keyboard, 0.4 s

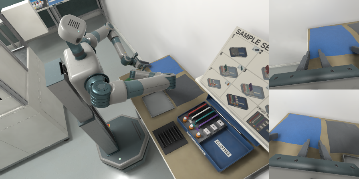R 19 1060 968, 72 61 32, 41 0 -91, 38. L -55 1059 1149, 72 62 32, 41 -1 -91, 38. Base. Camera 1078, -14 77 63, 98 18 0

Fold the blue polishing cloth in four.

R> f1 L> f3
